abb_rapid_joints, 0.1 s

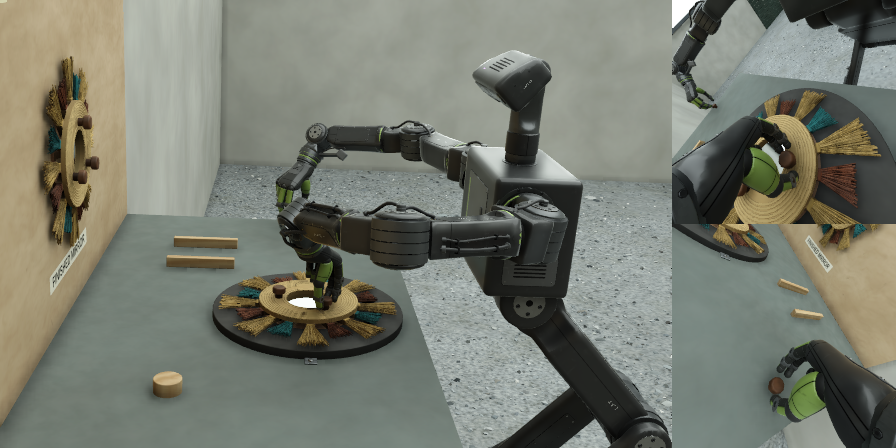R joints 89 75 -98 48 132 -74 -80, 458 -587 883, 0 0 -100, 70 71 0, 34, tips 14 22 124, 24 71 125, 7 71 125, -10 41 66, -21 39 59. L joints 98 35 -104 98 130 -62 -68, 402 53 903, 0 1 -100, 47 88 1, 34, tips 15 -22 124, 24 -71 125, 7 -71 125, -10 -41 63, -22 -40 58. Torso joints 359. Base. Camera 508 1628 1580, -7 -95 -31, -100 6 6
T_ROB_R: MoveAbsJ [88.9,74.6,-97.6,48.0,132.1,-74.0,-79.7], vmax, fine, tool0;
T_ROB_R: g_MoveTo 33.8;
T_ROB_R: Set_thumb [14.3,22.2,124.0];
T_ROB_R: Set_index [23.9,71.1,125.4];
T_ROB_R: Set_middle [6.8,71.0,125.1];
T_ROB_R: Set_ring [-9.8,40.5,65.9];
T_ROB_R: Set_little [-20.9,39.4,59.3];
T_ROB_L: MoveAbsJ [98.2,34.6,-104.3,97.9,129.7,-62.1,-67.6], vmax, fine, tool0;
T_ROB_L: g_MoveTo 34.0;
T_ROB_L: Set_thumb [15.3,-22.1,124.2];
T_ROB_L: Set_index [23.7,-71.1,125.2];
T_ROB_L: Set_middle [6.6,-71.2,125.1];
T_ROB_L: Set_ring [-10.1,-40.6,63.3];
T_ROB_L: Set_little [-22.0,-39.8,57.7];
Set_torso [359.0];
Set_base [0.0,0.0,0.0];

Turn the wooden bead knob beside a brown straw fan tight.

T_ROB_R: MoveAbsJ [88.9,74.5,-97.6,47.8,132.1,-74.1,-79.8], vmax, fine, tool0;
T_ROB_R: g_MoveTo 33.6;
T_ROB_R: Set_thumb [14.0,21.6,123.9];
T_ROB_R: Set_little [-21.5,39.5,58.9];
T_ROB_L: MoveAbsJ [104.5,39.7,-111.8,109.0,120.8,-43.9,-41.0], vmax, fine, tool0;
T_ROB_L: g_MoveTo 34.3;
T_ROB_L: Set_thumb [15.4,-21.5,123.8];
T_ROB_L: Set_index [23.9,-71.5,125.5];
T_ROB_L: Set_middle [6.1,-71.3,125.2];
T_ROB_L: Set_ring [-10.1,-40.6,65.3];
T_ROB_L: Set_little [-21.8,-39.9,57.9];
